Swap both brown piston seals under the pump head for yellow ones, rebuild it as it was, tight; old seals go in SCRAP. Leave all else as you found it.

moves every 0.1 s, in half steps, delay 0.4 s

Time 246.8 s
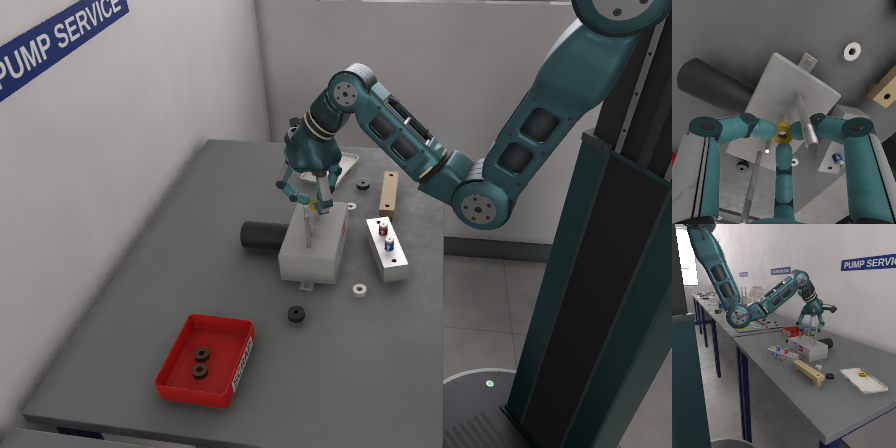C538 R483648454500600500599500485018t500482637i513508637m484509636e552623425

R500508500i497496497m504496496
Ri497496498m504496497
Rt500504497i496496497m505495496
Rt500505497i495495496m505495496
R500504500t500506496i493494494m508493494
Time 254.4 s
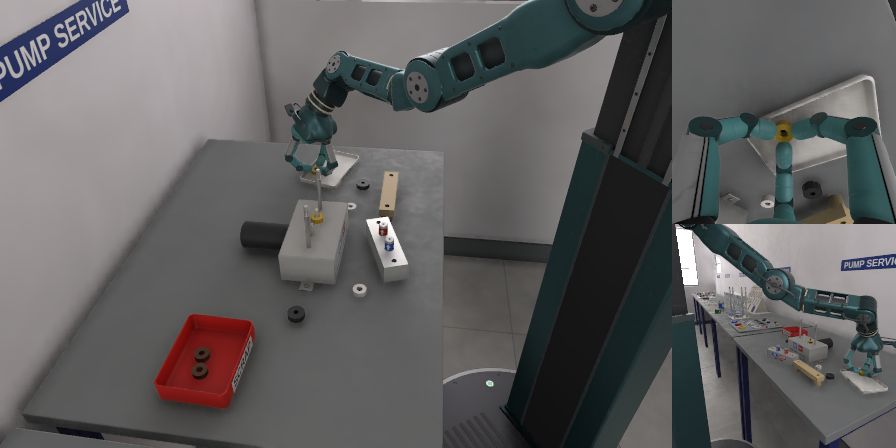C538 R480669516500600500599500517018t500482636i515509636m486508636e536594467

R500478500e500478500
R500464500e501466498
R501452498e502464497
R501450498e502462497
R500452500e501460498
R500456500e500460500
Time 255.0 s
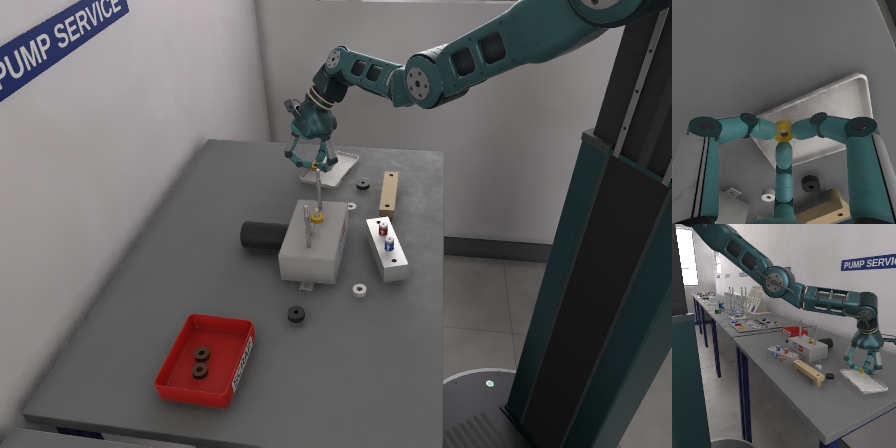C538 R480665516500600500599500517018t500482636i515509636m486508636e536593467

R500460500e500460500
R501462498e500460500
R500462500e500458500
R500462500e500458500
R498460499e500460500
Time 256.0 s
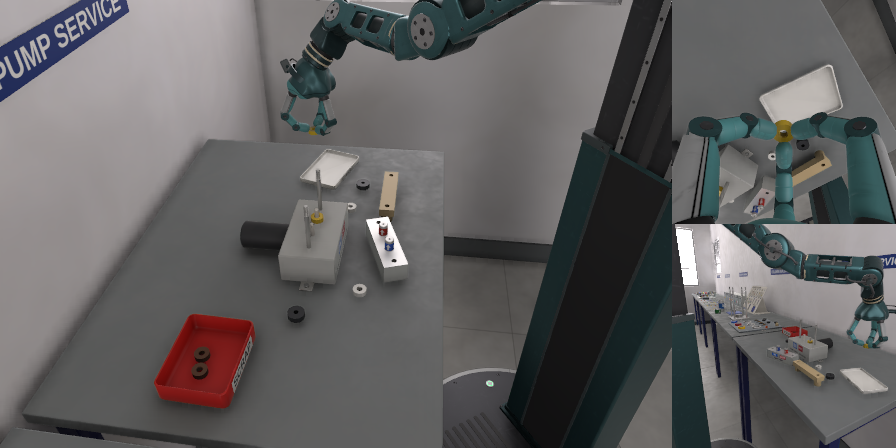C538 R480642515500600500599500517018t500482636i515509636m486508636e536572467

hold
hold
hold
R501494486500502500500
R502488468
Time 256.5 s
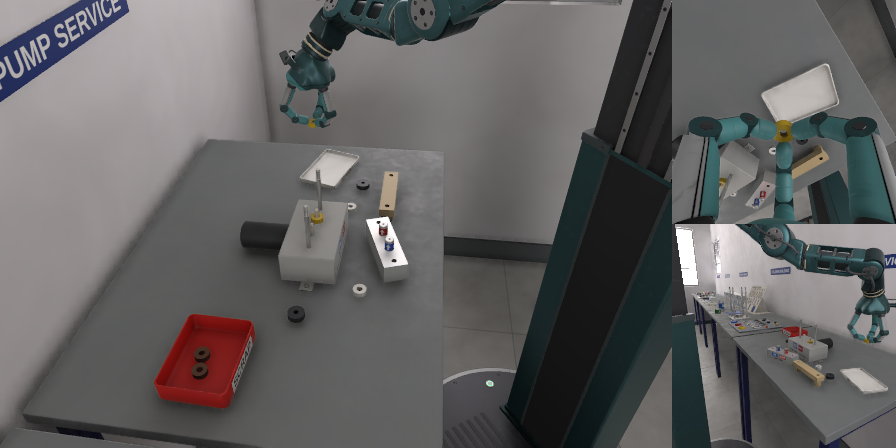C538 R480639515500600500599500517018t500482636i515509636m486508636e536564467

R500484447500504500500
R502478428500506500500
R503474411500510500500m504496496
R501472400500512500500i494497497m505496496
R502474396500512500500t500504498i494497496m505495495
R503478394498512499500m506495495
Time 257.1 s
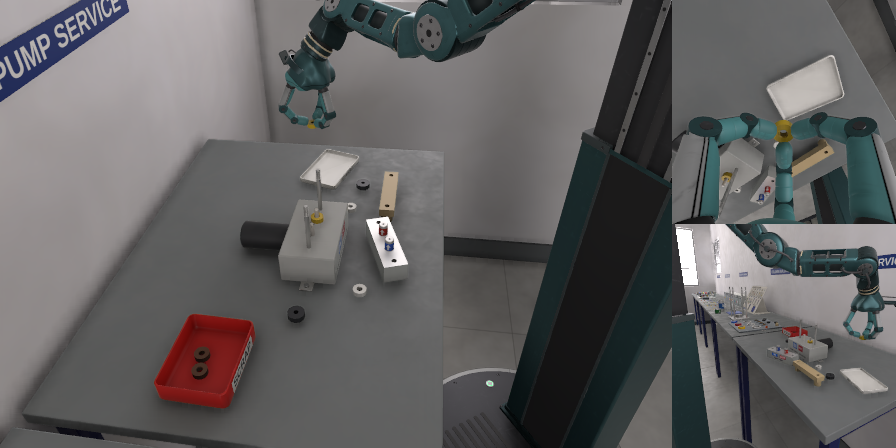C538 R480636510500600500599500515018t500482636i515509636m486508636e539572460

R502486393498514499500i493497495m506495495
R501494394500516500500m506495495
R501504394500514500500t500503498i495497497m505496496
R501514394498514499500i496498497m504496496
R501530400498514499500m504496496
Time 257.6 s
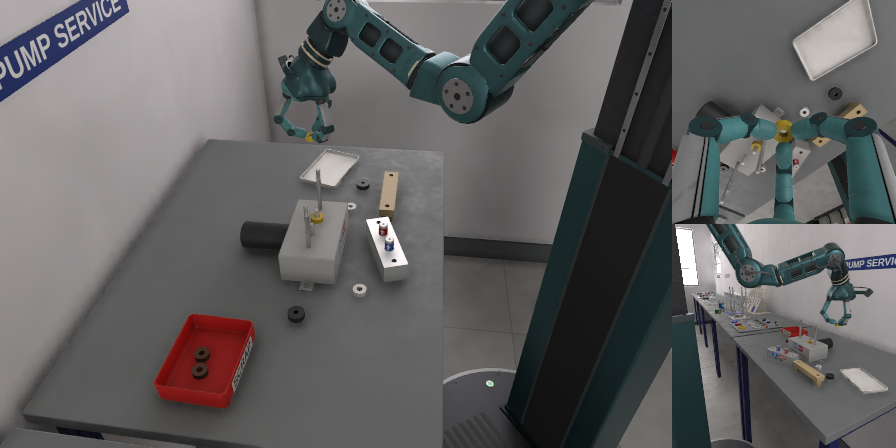C538 R481630483500600500600500505018t500482636i515509636m486508636e546587440

R501546410500512500500m504496496
R502560428500510500500i496498498m504496497
R501564450497508500500m504496497
R501554473m504496497
R501540488500502500500m504496497
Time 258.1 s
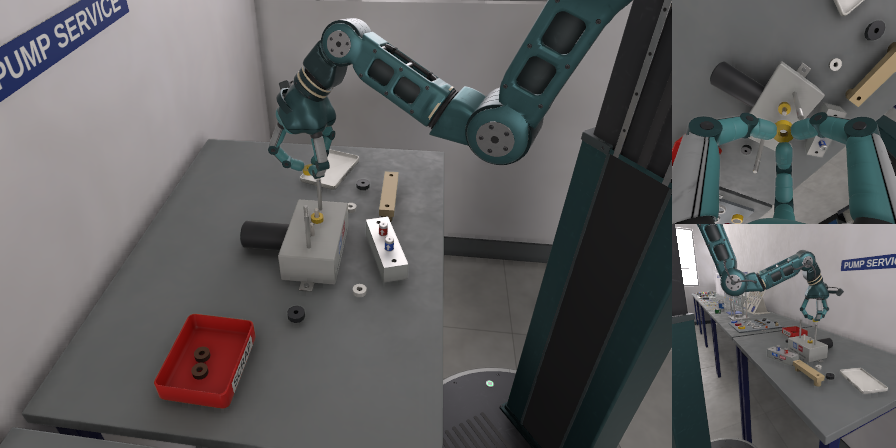C538 R481632455500600500600500491018t500482636i515509636m486508636e555594424

R500522497m504496497
Rm504496497
Rm504496497
Rm504496497
Rm503496497
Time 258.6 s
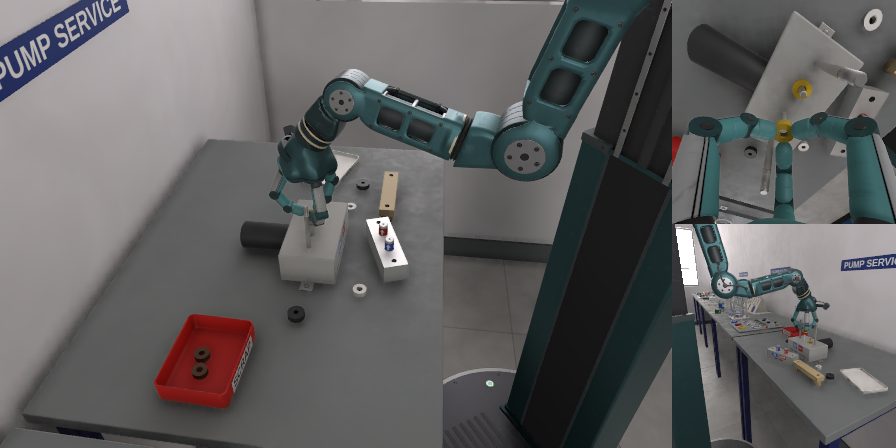C538 R482647443500600500599500485018t500482636i515509636m486508635e561596418

R501502498503500502500m503496497
R502504497505500504500m503496497
R502504497505500504500m503496497
R501506498505500504500m503496497
R501508498m503496498
R500510500m503496498
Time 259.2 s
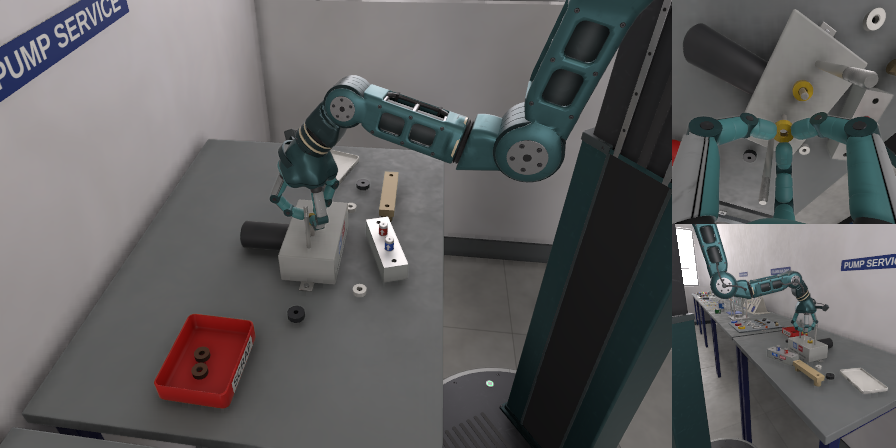C538 R482648443499600501599501485018t500482636i515509637m486508635e561596418

R500508500m503496498
Rm503496497
Ri495498497m504496497
Rt500504497i494497496m505495496
Rt500506496i491495494m507494495
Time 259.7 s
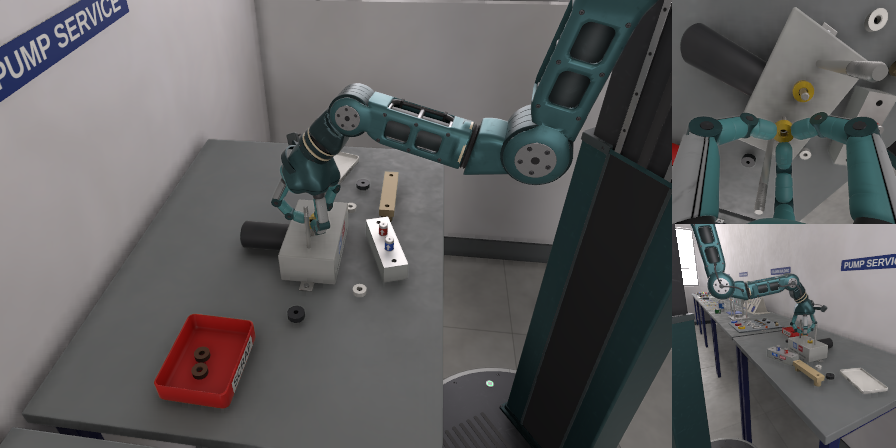C538 R482650443497600504599503485018t500482636i515509636m486508636e563597417

R500508500t500510493i485492489m512491490
R502514501t500514490i481489484m517488486
R503520500i480489484m517488486
R503526500i480489484m517488486
R503530500i480489484m517488486
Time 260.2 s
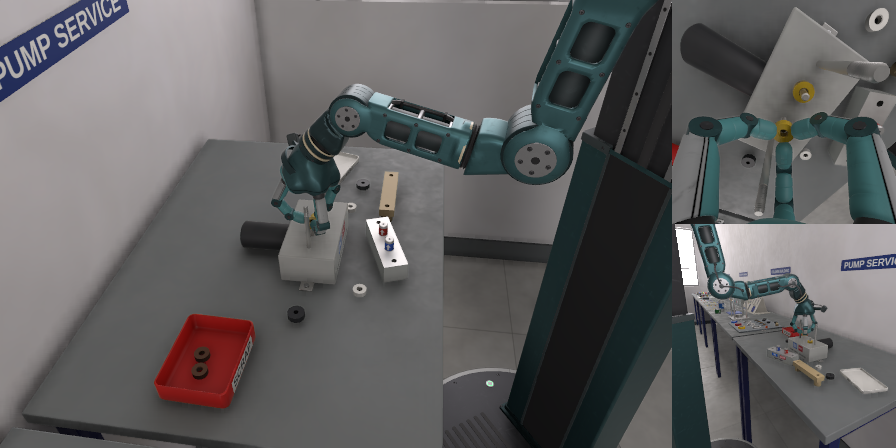C538 R482650443497600504599503485018t500482636i515509636m486508635e563597417

R503532500i480489484m517488486
R503532500i480489484m517488486
R503530500i480489484m517488486
R504522498i480489484m517488486
hold
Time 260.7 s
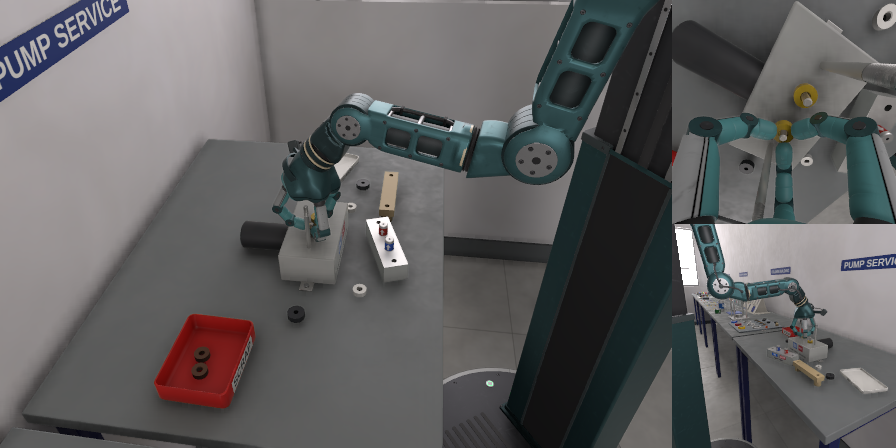C538 R482654443497600504599504485018t500482636i515509636m486508635e563597417

hold
R504510498t500510494i484491488m515492489
R504500498t500503499i494497497m506497497
R503488500t500499500i501500500m500500499
R503476500t500499500m499501500
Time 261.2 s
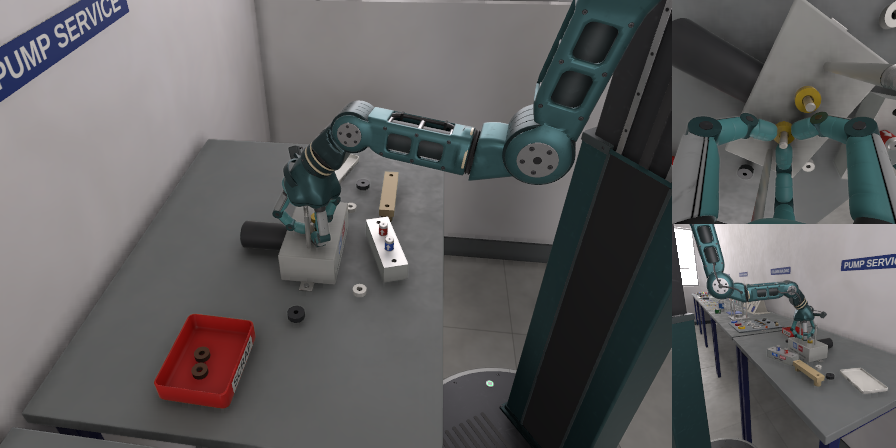C538 R482656443496600504599505485018t500483634i516509636m485508635e563596417

R504464498t500498499i502501500m498501500
R510460497500498500500t500496501i505503500m495503501
R524456495500496500500t500496501m495503501
R539454492500492500500
R559454482498488499500t500498501
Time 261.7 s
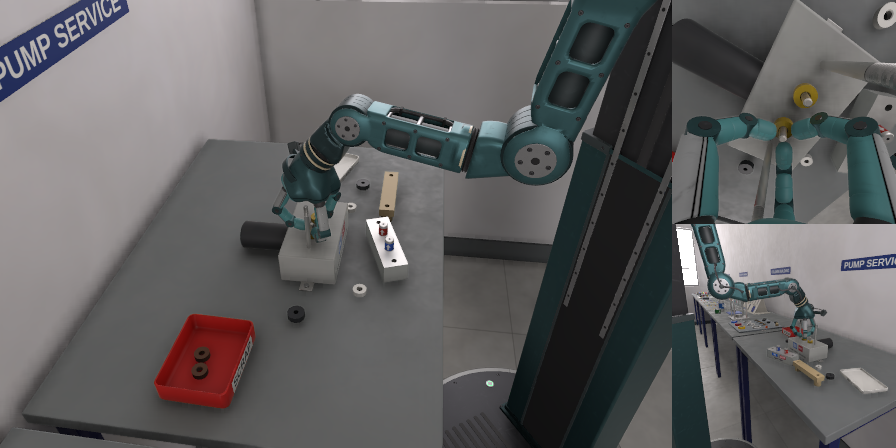C538 R482653443497600504599503485019t500482635i516509636m485508635e564597417

R574458476497484498500
R574476469497484498500
R566500463500484497500
R555528459498482496500
R539552456497482498500
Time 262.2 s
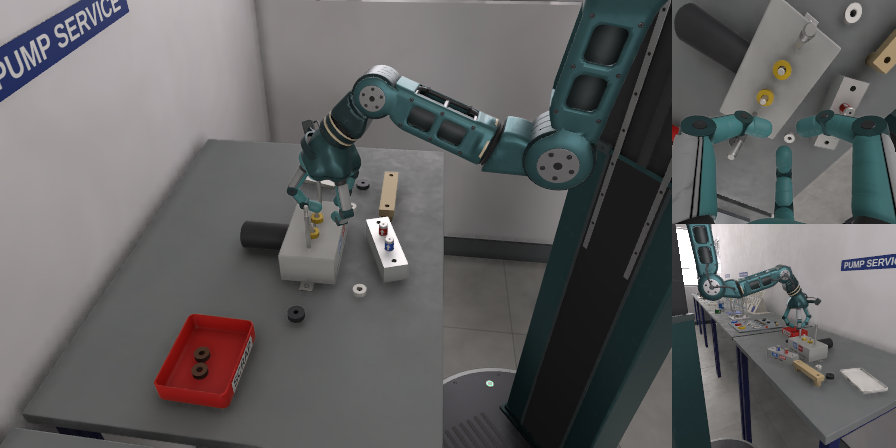C538 R492641440497600503600503492030t500477636i520512636m480511636e571597415

R519572456497482498500
R503584457497482498500
R488580463498484499500
R480568470498488499500
R476546479
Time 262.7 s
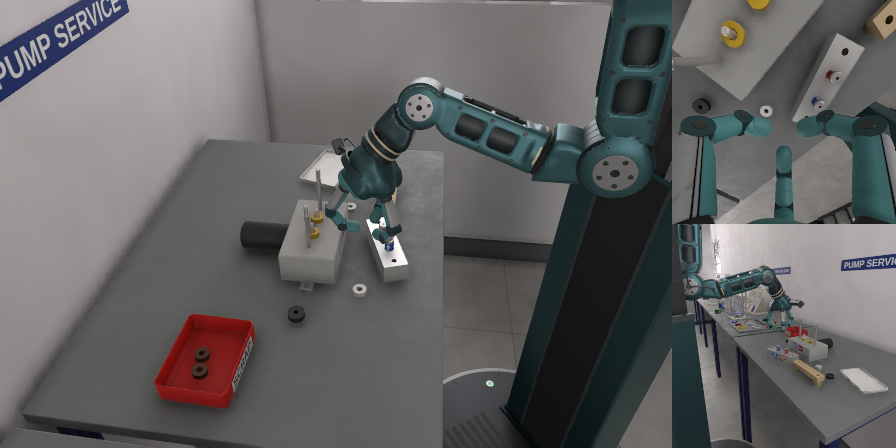C538 R507647429499600501600501508030t500477636i520512636m480512637e586597409

R480528487499496502500
R489514494
hold
hold
hold
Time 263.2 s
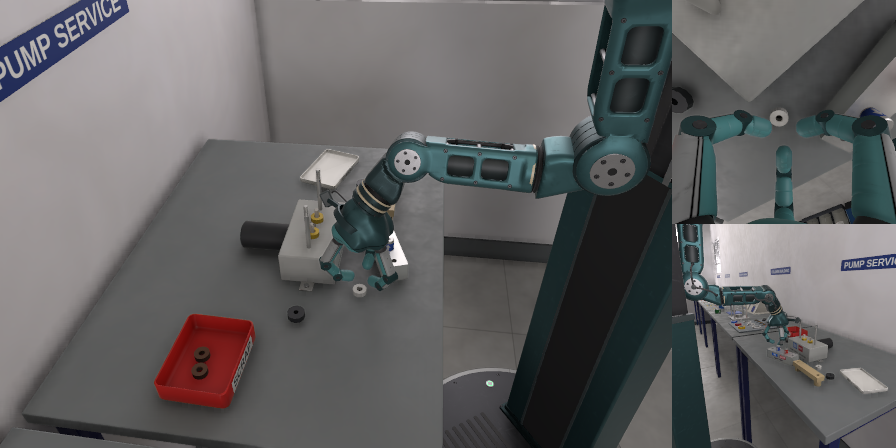C538 R503664421500600500598500519030t500477636i520512636m480512637e585597411

R499510502
R499522502
R499528502
R500528500
R500518500
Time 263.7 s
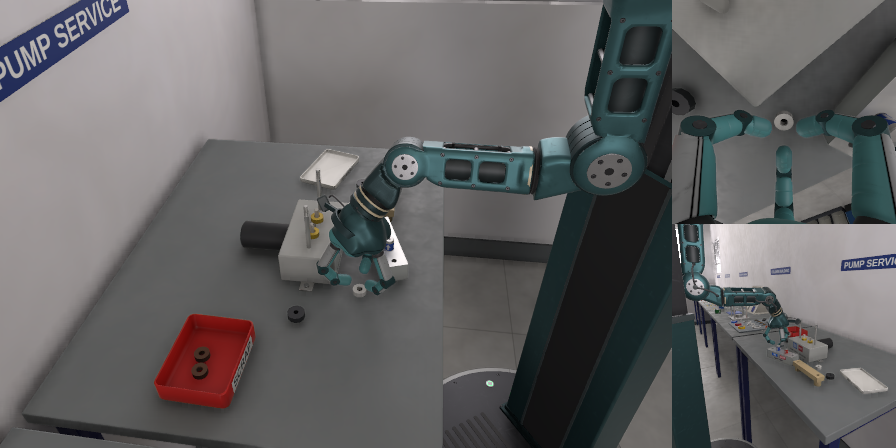C538 R503665421499600500598501520030t500477636i520512636m480512637e584597411

hold
hold
Rt500504500i498499500m502499500
Rt500506500i496498500m504497500
Ri496498500
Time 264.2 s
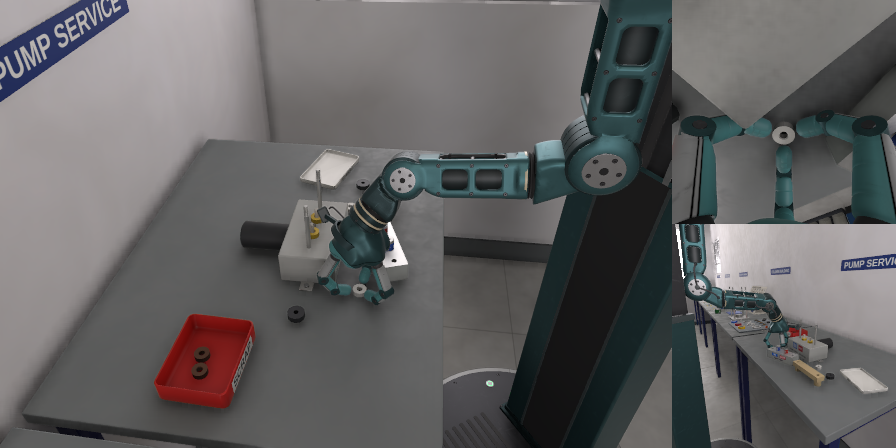C538 R502671421500600500598500520030t500477636i520512636m480512637e583597411

Rt500504500i496498500m504497500
Rt500503500i496498500m504497500
Rt500501500i498499500m501499500
Rt500500499i497499498m503499498
Rt500501497i496498496m504498496
Ri496498497
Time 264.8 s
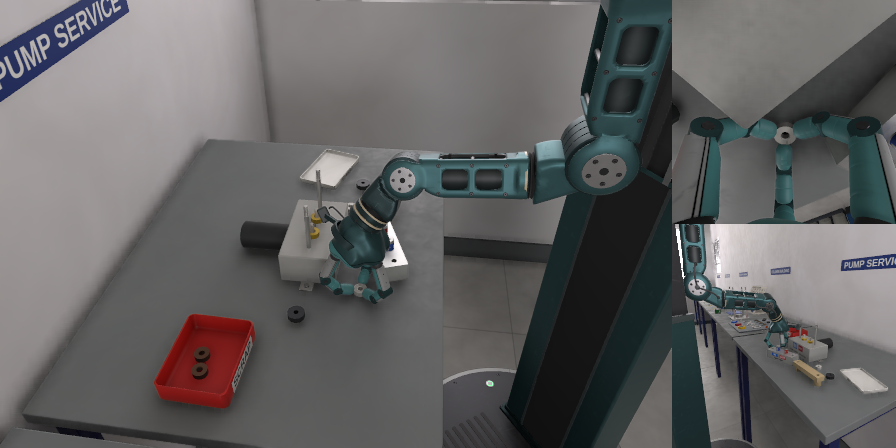C538 R502671421500600500598500520020t500483637i516509637m484509637e583597411

Rm503498498
hold
Rt500503499
R500498500
R500490500
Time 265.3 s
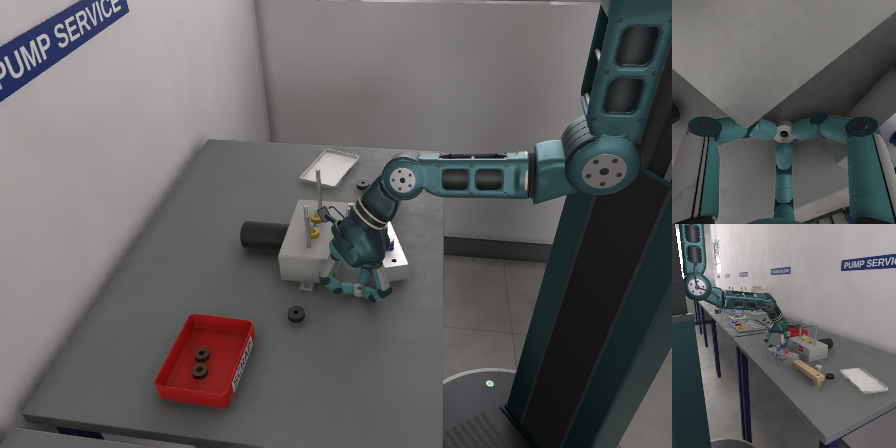C538 R502671421500600500598500520018t500482635i515509636m486508635e583597411

R500478503500502500500
R504460508500504500500
R511442516500508500500
R522424524501512498500
R528414532501516498500
R524418538498518499500t500503498i496497497m504497497
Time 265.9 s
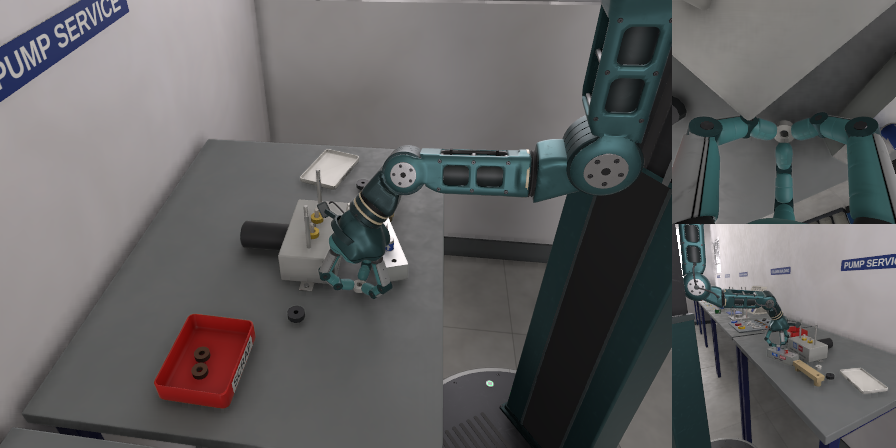C538 R502668422499600500598501519018t500483636i515509636m486508636e583597411

R510428543498518499500t500504498i495496497m505496497
R484448543501516498500i495496497m505496497
R461470541501514498500i495496497m505496497
R435494541501516498500i496496497m504497498
R417512539500518500500t500503498i497497498m502497498
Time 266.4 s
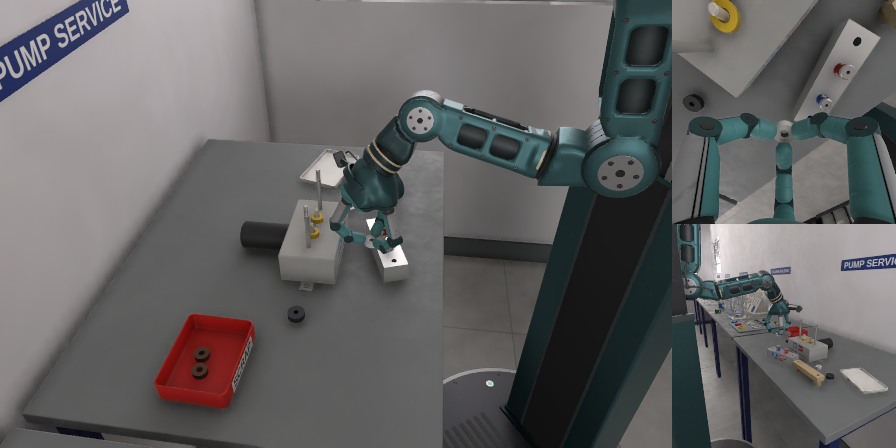C538 R508647430499600499600501506018t500483636i515509636m486508636e588597409

R413522531500516500500i497496498m503497498
R423524521500512500500i496496497m504496497
R442520513502508501500t500504497i495496496m504496496
R461514508502506501500i495495496m504496496
R480506503i496496497m503496498
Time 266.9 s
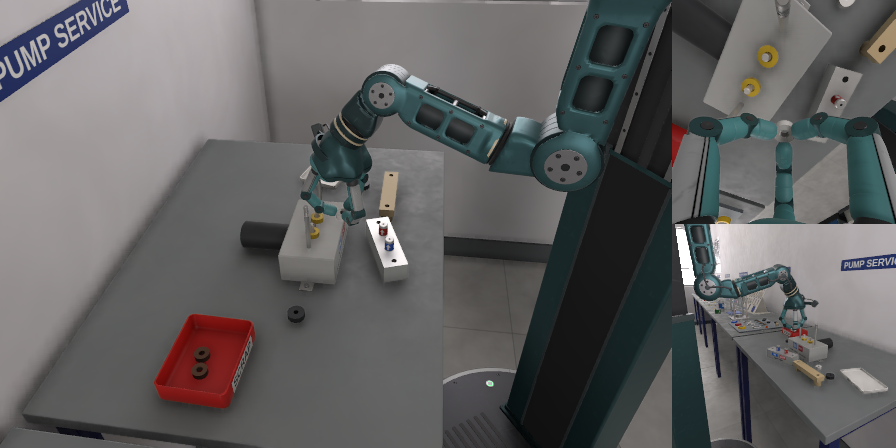C538 R493644440500600500600500491018t500483636i515509636m486508636e573598414

Rt500503498i497496497m502497498
Ri497496497m502497498
Ri497496497m502497498
R503502500i497496498m502497498
R501508498i497496498m502497498
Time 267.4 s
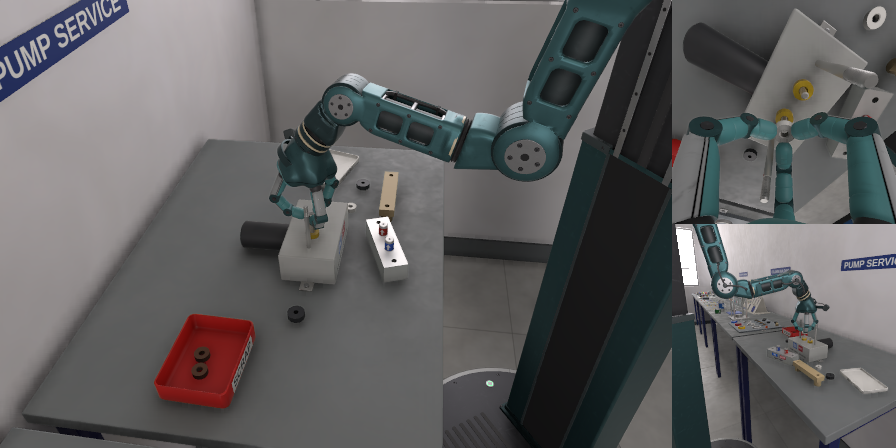C538 R481647443500600500599499485018t500483636i515509636m486508636e561596418

R501512498502500501500i497496498m502497498
R500516500i497496497m502497498
R500518500i497496497m502497498
R500520500i498496497m502497498
R500520500i498496497m502497498
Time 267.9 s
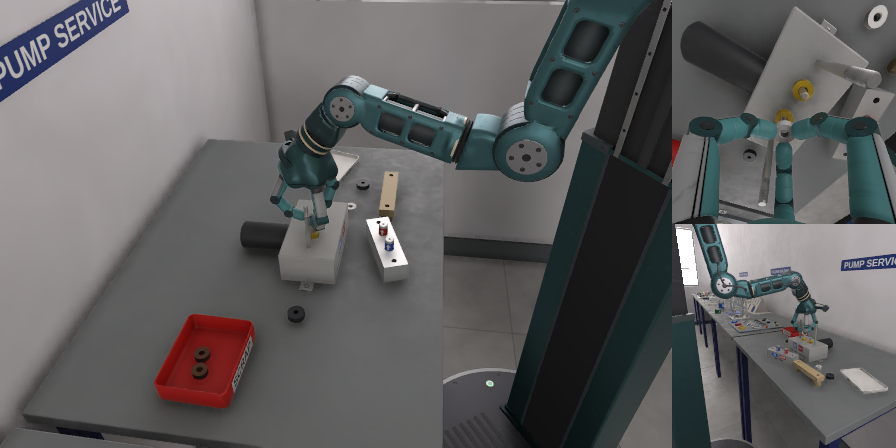C538 R482649443500600500599500485018t500483636i515509636m486508636e561596418

R500512500i498496498m502497498
R500504500i498496498m502497498
Ri498496498m502497498
Ri498496498m502497499
Ri498497499m501498499
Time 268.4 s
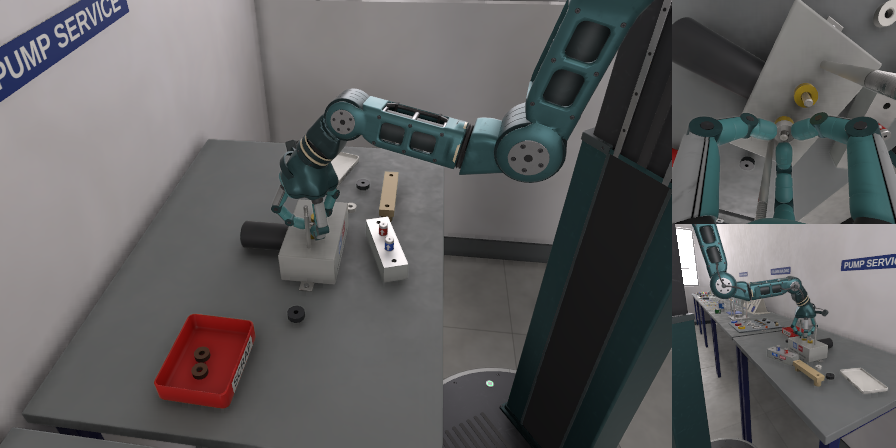C538 R482653443500600501599500485018t500483636i515509635m485508636e562596418

Rt500501500i499499500m501499500
Rt500499500i501500500m499500500
Rt500498500i501501500m499501500
Rt500497500i502501500m498501500
Rt500496500i503502500m496502500
Rt500496500i503502500m496502500
hold
Ri502501501
Rm499501501
R500498500
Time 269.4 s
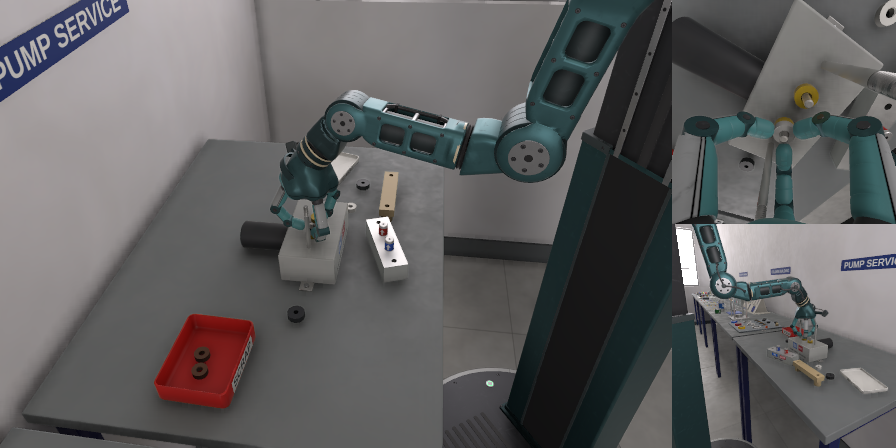C538 R482654443500600501599500485025t500479636i518510636m483510636e562596418

R500488500
R503476500
R507476500
R519482502
R538488506
R559494512
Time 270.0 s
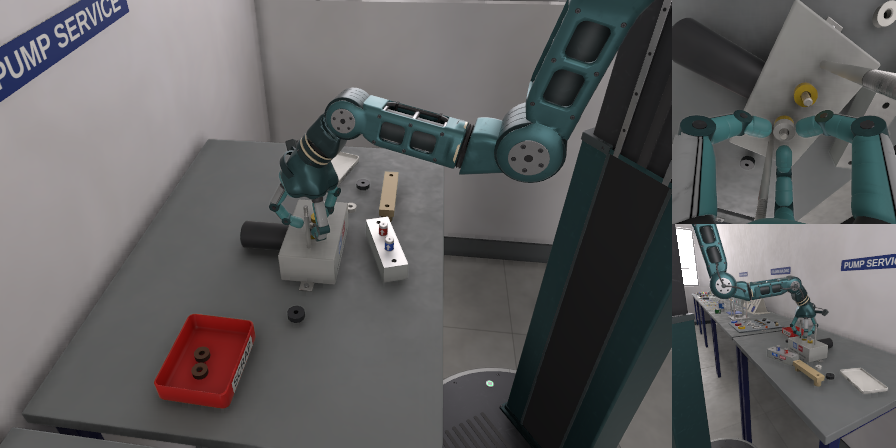C538 R482652443500600501599500485030t500477636i520511637m480511637e562596418

R577500524
R587506534
R582510548
R565514560
R535520572
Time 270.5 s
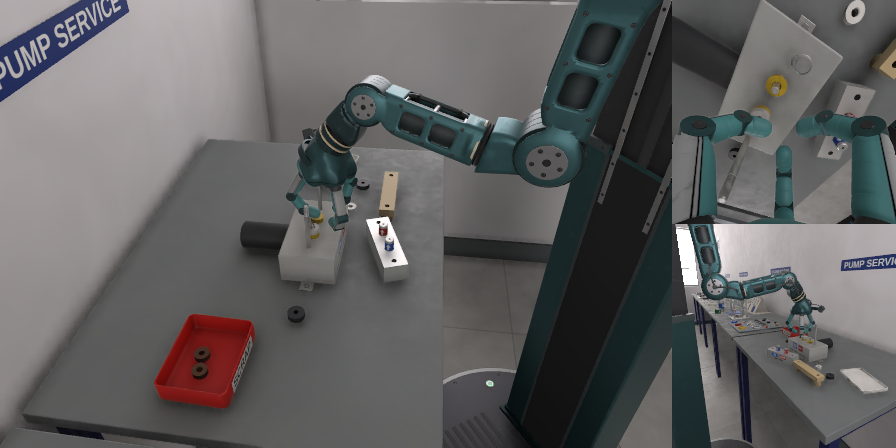C538 R491648445499600501599501485030t500477636i520511637m480511637e568597416

R511528581
R484534586
R468538584498500499500
R463540575
R466540560
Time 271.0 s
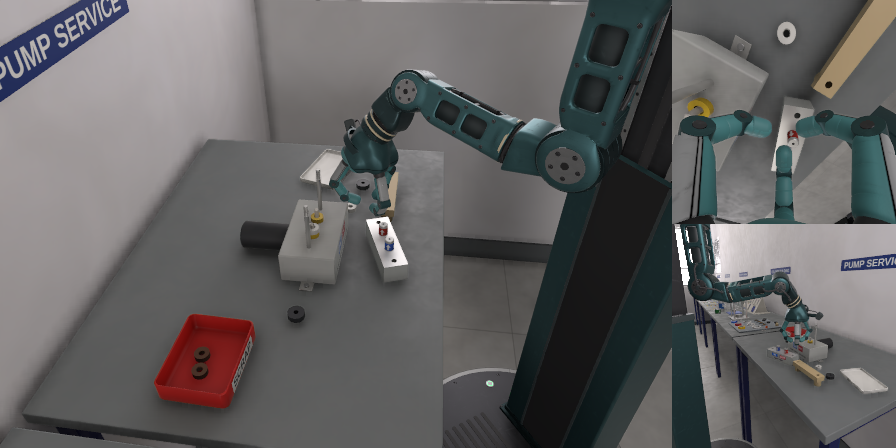C538 R508652460499600500599501485030t500477636i520511637m480511637e576598413

R478534541
R492526524
R497514510
hold
hold
